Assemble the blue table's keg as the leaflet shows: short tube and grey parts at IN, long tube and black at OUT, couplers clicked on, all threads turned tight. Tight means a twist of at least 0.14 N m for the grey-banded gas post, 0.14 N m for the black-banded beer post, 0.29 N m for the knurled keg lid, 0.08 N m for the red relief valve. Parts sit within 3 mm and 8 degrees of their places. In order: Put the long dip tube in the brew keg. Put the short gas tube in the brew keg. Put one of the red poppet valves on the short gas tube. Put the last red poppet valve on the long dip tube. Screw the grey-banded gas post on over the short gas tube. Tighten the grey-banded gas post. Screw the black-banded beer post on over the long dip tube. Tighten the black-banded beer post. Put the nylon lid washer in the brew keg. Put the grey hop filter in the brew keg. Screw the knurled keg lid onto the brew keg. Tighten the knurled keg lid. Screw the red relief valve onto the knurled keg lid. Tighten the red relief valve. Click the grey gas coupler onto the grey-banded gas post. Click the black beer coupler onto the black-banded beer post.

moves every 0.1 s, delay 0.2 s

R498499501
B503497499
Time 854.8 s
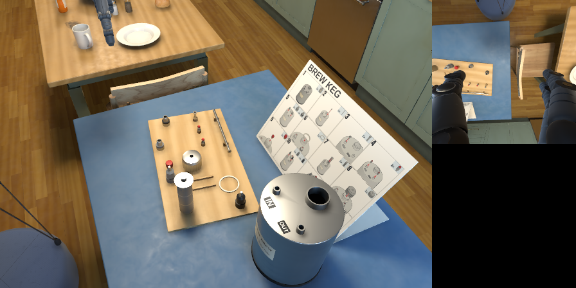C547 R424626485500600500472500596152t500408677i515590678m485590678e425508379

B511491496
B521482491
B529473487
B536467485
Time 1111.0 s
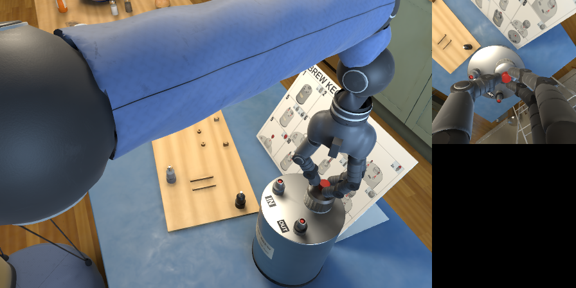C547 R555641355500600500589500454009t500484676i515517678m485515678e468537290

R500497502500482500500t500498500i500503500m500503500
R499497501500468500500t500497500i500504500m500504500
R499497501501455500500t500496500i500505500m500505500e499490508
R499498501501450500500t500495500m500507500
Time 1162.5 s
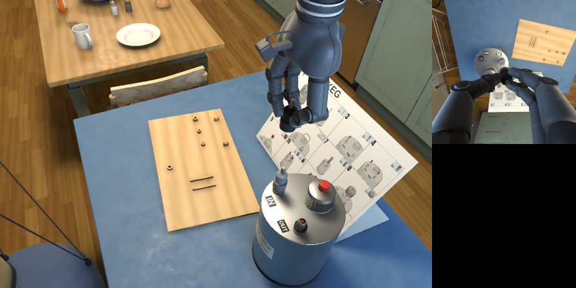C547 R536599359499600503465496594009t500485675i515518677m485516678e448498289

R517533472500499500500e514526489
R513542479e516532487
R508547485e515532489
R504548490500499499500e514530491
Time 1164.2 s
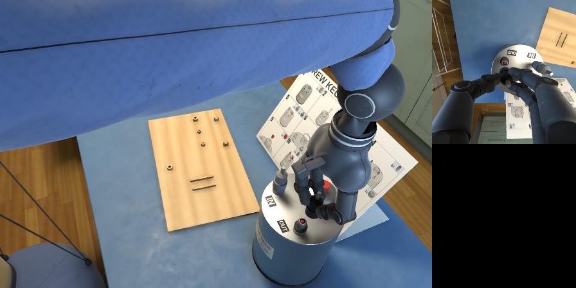C547 R548635338499600504463496593009t500485675i515518677m485516678e457520278

R494500499i500471486m500471486
R494500499
R495500499
R495500499501500501500
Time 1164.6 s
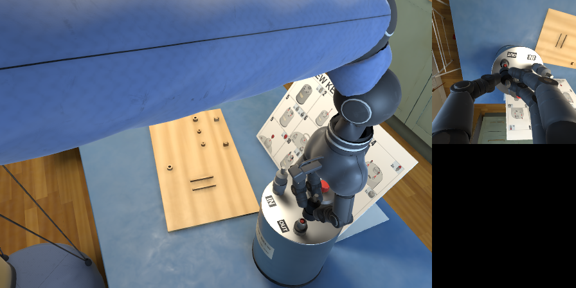C547 R547636338499600505463495593009t500485675i515518677m485516678e457521276

R495501499
R495501499
R495502500
R496502500
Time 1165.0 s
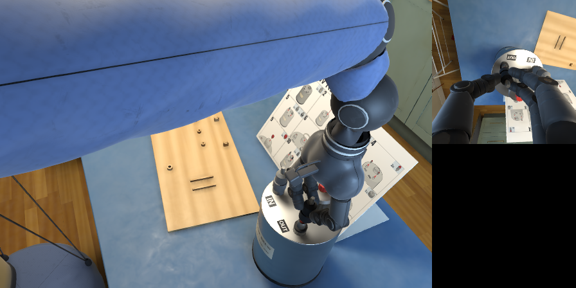C547 R545637337498600506463494593009t500485675i515518677m485516678e456522274

R497503500
R498502500
R498502501
R498501501
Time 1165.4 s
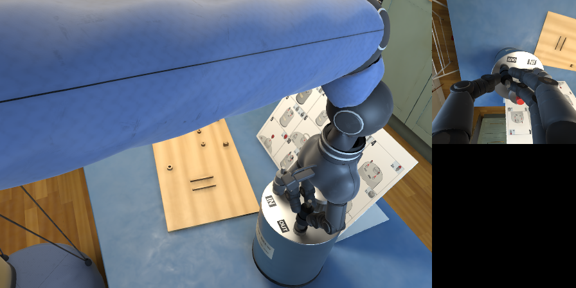C547 R544639336498600506463494593009t500485675i515518677m485516678e456523273

R499501501
R499501501
R498501501t500531483
R498501501
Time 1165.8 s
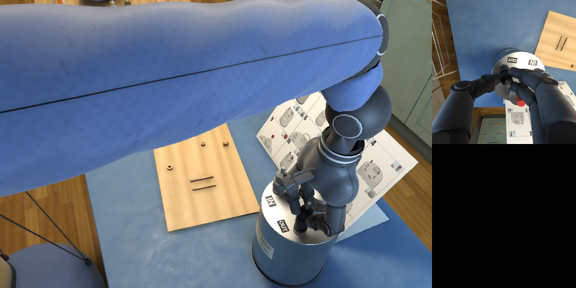C547 R545640336498600506463494593009t500485675i515518677m485516678e456523272

R498502501
R499503501
R499503501
R498503501
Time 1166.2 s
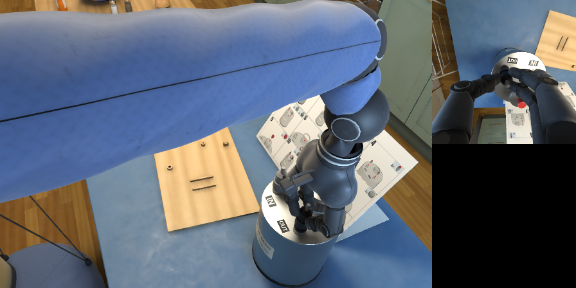C547 R544641336498600506463494593009t500485675i515518677m485515678e457524272

R498503501
R498502501e504510499
hold
hold
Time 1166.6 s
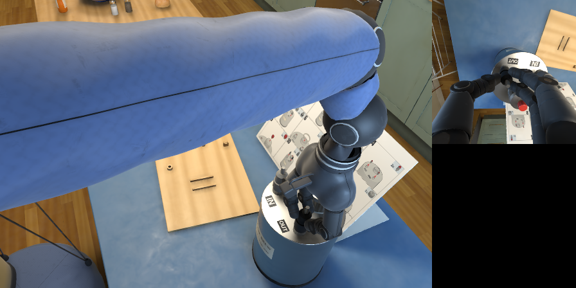C547 R544643337498600506463494593009t500485675i515518677m485515678e457525272

R499498501
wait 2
R499499501
R499502501
R498505501
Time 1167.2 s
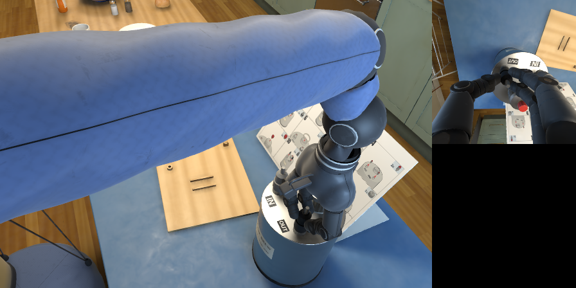C547 R544644337498600506463494593009t500485675i515518677m485515678e458527272

R498508500
R498512500
R499514500t500533481i500473488m500472487
R499514500
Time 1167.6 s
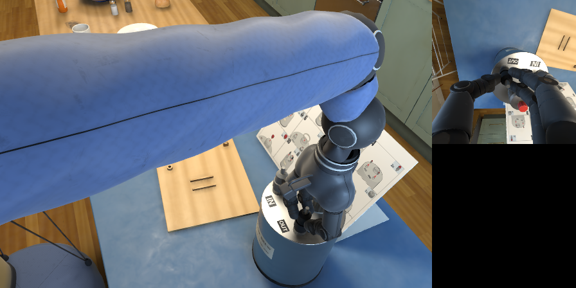C547 R544644337498600506463494593009t500485675i515518677m485515677e458527271

R498514500
hold
hold
hold
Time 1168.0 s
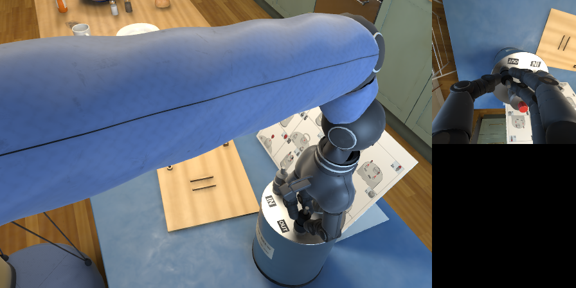C547 R544644337498600506463493593009t500485674i515518677m485516677e458528271

R498512501
R498509501
R498504501
R498499501
R498497501
R498495501
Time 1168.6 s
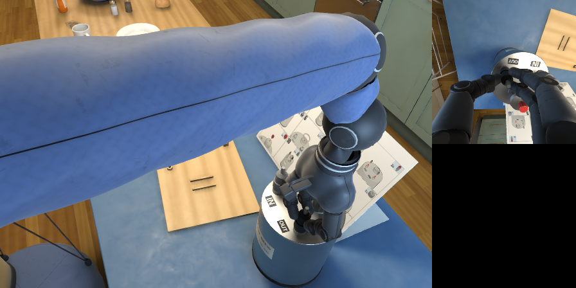C547 R544644336498600506463493593009t500485674i515518677m485516678e458528272

hold
hold
hold
R499497501t500517492i500485495m500485494
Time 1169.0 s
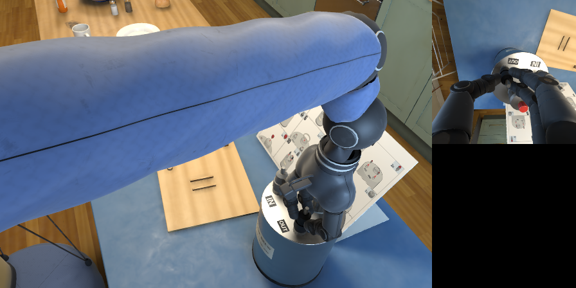C547 R544644337498600506463494593009t500485675i515518677m485515678e458527271

R499497501500500500500t500501500i500499500m500499500
R499489501t500499500i500501500m500501500
R499479501t500498500i500503500m500503500
R498464501t500497499i500503499m500503499e496484506
R496454501t500492500i500507500m500510500e493479506
